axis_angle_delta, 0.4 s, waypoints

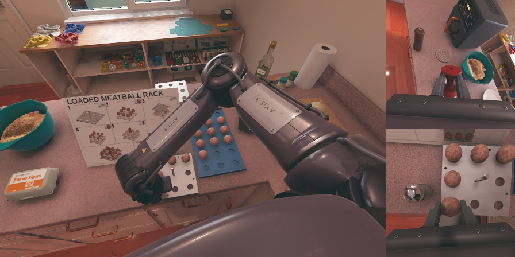R 363 11 57, 30 -4 -95, -12 -99 1, 38. L 481 506 346, 61 42 -67, 77 -51 38, 21. Base. Head -23 53. Camera 123 -26 692, 55 -24 -80, -40 -92 0

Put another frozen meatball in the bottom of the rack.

right position: -0.1 -0.2 -2.7; rotation: 0.70 -0.15 0.70 0.7; gripper: 5.2
left position: 0.0 -0.1 0.0; rotation: 0.92 -0.28 -0.27 0.1; gripper: 0.9
base: 0.0 0.0 0.0
